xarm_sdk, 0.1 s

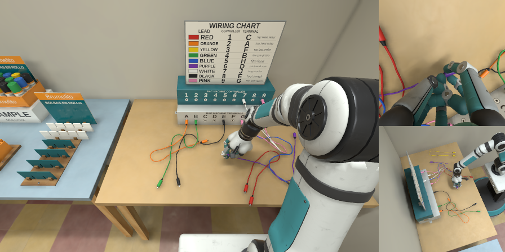R 496 -4 894, 6 20 -98, 100 4 7, 20, tips 0 24 106, 19 -7 145, 12 16 146, 5 -9 126, 23 9 80. Base. Head 0 45. Camera 23 187 1557, 71 0 -71, 0 -100 0
arm.set_servo_cartesian([495.8, -4.0, 894.1, 176.1, -11.3, 93.3])
arm.set_gripper_position(109)
arm.move_thumb(0.0, 24.1, 106.1)
arm.move_index(19.1, -7.2, 145.5)
arm.move_middle(11.6, 15.8, 146.3)
arm.move_ring(5.1, -9.4, 126.1)
arm.move_little(22.8, 9.1, 79.7)
base.move(0.0, 0.0, 0.0)
head.move(0.1, 45.0)

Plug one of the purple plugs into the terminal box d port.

arm.set_servo_cartesian([508.0, 20.6, 893.2, 176.1, -11.2, 89.3])
arm.set_gripper_position(139)
arm.move_thumb(0.0, 27.8, 100.0)
arm.move_index(16.1, -0.5, 143.1)
arm.move_middle(12.1, 7.9, 143.3)
arm.move_ring(11.4, -15.8, 113.9)
arm.move_little(20.0, 7.0, 92.5)
